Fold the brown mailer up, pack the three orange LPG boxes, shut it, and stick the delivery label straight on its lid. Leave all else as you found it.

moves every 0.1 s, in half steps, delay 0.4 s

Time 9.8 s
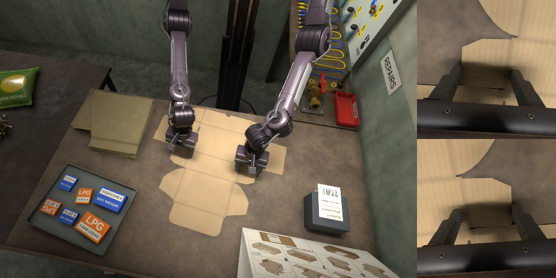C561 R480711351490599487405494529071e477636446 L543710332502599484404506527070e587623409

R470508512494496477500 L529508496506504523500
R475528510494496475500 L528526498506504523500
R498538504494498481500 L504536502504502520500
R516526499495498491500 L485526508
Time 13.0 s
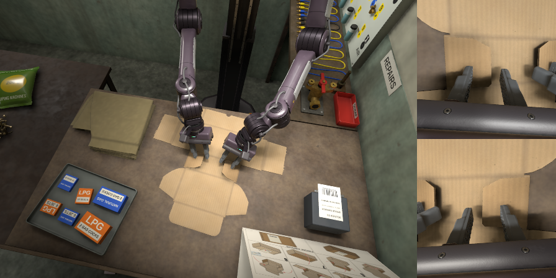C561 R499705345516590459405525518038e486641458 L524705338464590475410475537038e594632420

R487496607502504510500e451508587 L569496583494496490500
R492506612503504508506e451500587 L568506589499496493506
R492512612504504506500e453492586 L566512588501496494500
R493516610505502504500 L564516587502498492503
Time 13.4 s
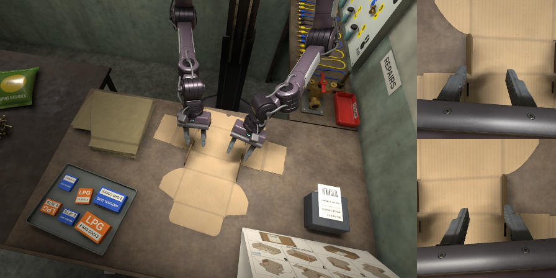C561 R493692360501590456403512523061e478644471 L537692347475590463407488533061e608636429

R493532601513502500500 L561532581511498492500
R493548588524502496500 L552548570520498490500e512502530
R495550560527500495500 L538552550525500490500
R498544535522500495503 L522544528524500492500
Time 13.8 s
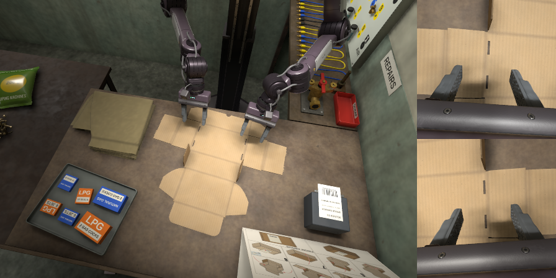C561 R491695384496591459404507525067e467642492 L552695366481591464405493531070e624636444

R498526517515500496500 L509526513515500496500
hold
hold
R500498504
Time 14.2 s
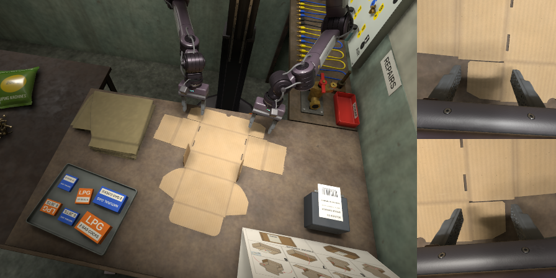C561 R491705396499597476404506527067e474642498 L559705376487597480405493530070e622638449

hold
hold
hold
hold
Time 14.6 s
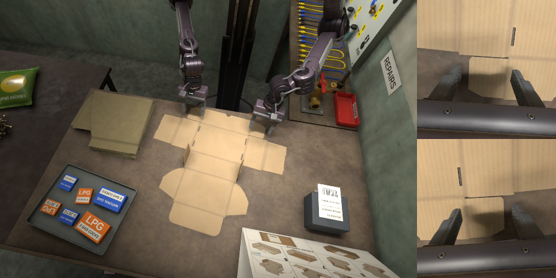C561 R491706397500597477404506527070e476643498 L559706376487597480405493530070e622638449

R501518503505500498500 L501518503508500497500
R505536504513500495500 L503536504513500495500
R505536503 L498534504
R506524501 L496524505503502499500
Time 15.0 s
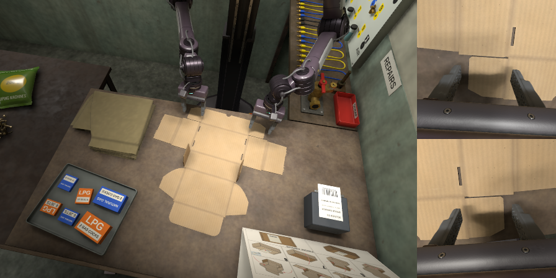C561 R491706396500597477404506527070e476643498 L559706376487597481405493530070e621638449

R511510501 L492512507
R513502500 L488502507
R513502500 L483502507
R512502499 L486500506500500500500
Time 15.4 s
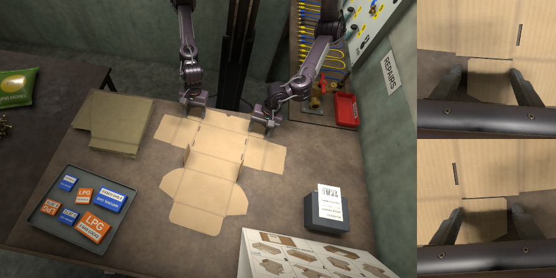C561 R492713396502599483404506528070e479644495 L559713376489599487405493530070e618639446

R508500497501502503500 L488498505499498497500
R508496497503502508500 L488496505498498495500
R509494500504500511500 L487494505496498489500
R509492500504502511500 L487490505496498489500
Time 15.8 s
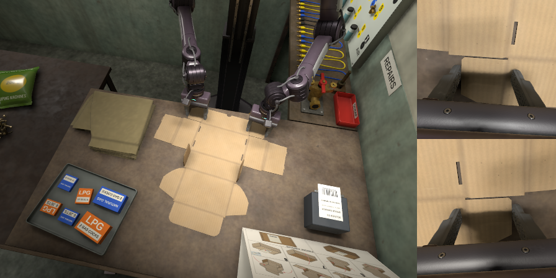C561 R494713396500599483404505528071e478644493 L558713377491599486405496530071e617639445

R509482500501502507500 L486482506498500495500
R513474497499500502500 L484474505499500497500
R520470496500500504500 L480470508498500495500
R519470498503500508500 L482472509496500494500
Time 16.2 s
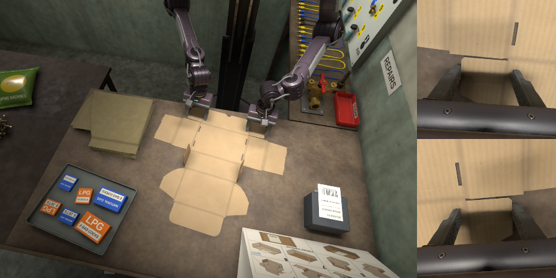C561 R494712396490599487405494530071e471644488 L557712377501599484404505528071e616639444

R496486503499498493500 L504488500501500507500
R471506510494496477500 L529510494506502523500
R475528515492496476500 L526528497507504526500
R496538507493498483500 L506538505506504519500
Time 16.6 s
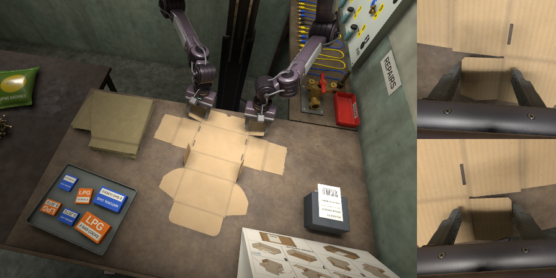C561 R495706395486598488405490530071e467643484 L556706377505598482404510528071e612640445

R517528497495500491500 L486526506502502510500
R524508492 L475506506
R517486493 L478486505
R511474496 L482474505
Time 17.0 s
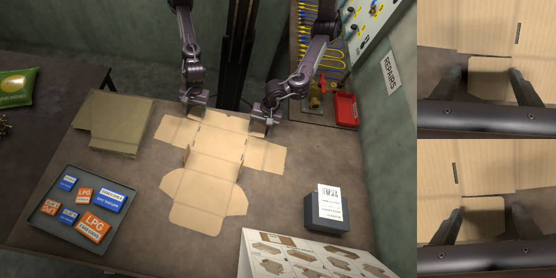C561 R492712397501599484404506528070e479644494 L559713377490599487405494530070e616640447

R517468497 L480468510
R521468497 L477468511e482504500
R527464495492498498500 L474466512495502506500e499502506
R529464494483498498483 L470466512488502512483
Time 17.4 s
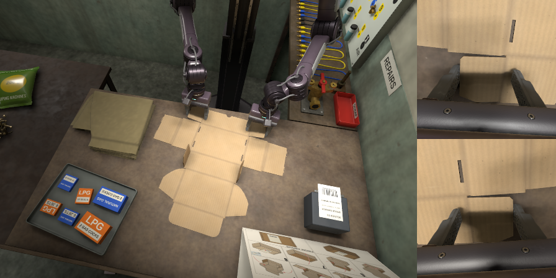C561 R494710396501599483404506529071e479644494 L557710377490599487405495530071e615640448

R529472496480496495500 L471474513486502515500
R526482497479496492468 L474482512487504518468
R527492495480496490500 L477490511489504519500
R528498494483496489500 L475498510491504518500
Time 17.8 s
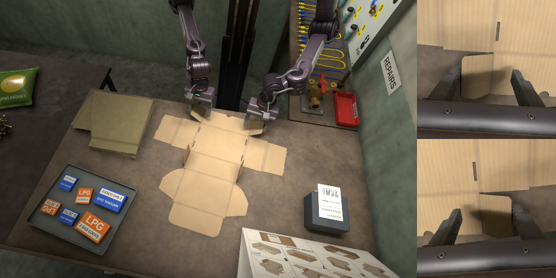C561 R499702394501597475404508527070e476643495 L551702379485597480405492531070e615641450

R533506492487496489500 L467506513497506516500
R538514492493494488500 L462512515502506514500
R533520492495494487500 L465520512503504513500
R528526494496496489500 L471526510504504511500
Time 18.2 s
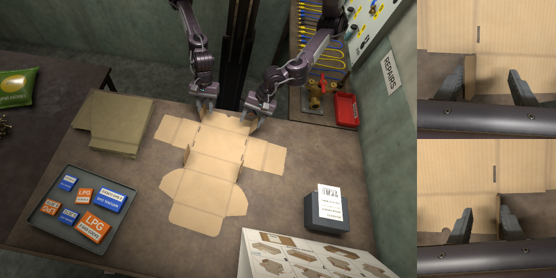C561 R505701393509592463404518522038e476642500 L546701381472592474408482535040e623638453

R521530497498498495500 L478530509
R514532498 L486532506501500503500
R507524499 L493524505
R502512501 L498512504
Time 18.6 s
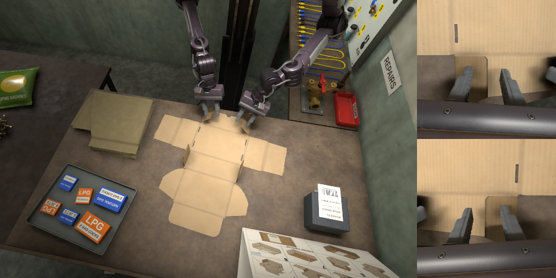C561 R513706391518590460405527518038e483642500 L539706383463590477411473537038e621639454

R499506502 L499506502
R499506502501500498500
hold
hold
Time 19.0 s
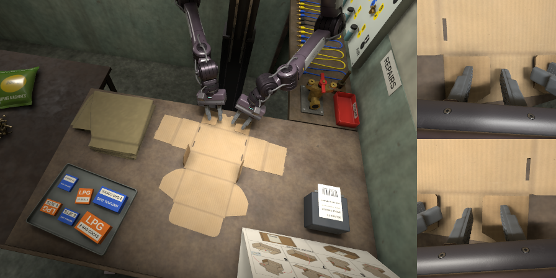C561 R514710390518590460405527518038e483643499 L537709383463590477411473537038e620639453

R496482503499500502500 L504482502496500498500
R491454505496502507510 L509454500493498496510
R475422506493506514500 L523424494488494492500
R457412510494508522518 L538412485485492486518
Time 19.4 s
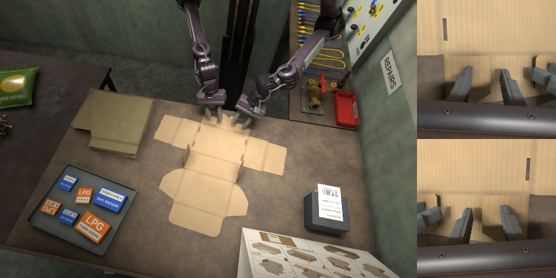C561 R514709390518590460405527518038e484643499 L537709383463590477411473537038e620639453

R428436502497508519500 L557436461485492486500
R400472486500506513510 L571470432490494488524e514490476
R391492473500504509500 L576492417495496491500e506492465
R392502471501504507506 L578500414499496493506e501492461
